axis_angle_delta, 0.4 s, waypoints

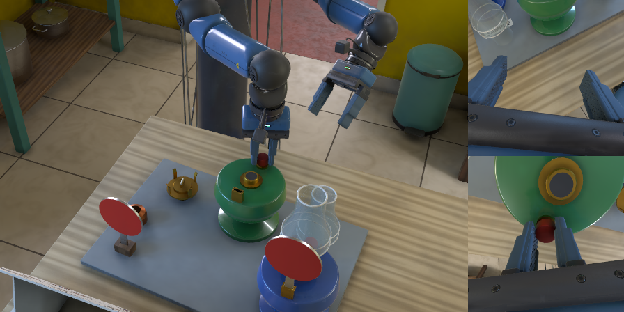R 590 -113 157, 0 0 -100, -28 -96 0, 25. L 523 65 185, 40 -63 -66, -91 -27 -30, 94. Base. Camera 1480 -463 1040, -70 22 -68, 28 96 3

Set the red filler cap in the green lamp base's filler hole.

right position: 0.0 -0.1 -0.3; rotation: 0.00 0.01 -1.00 43.8; gripper: 1.5
left position: 0.1 0.0 0.0
base: 0.0 0.0 0.0
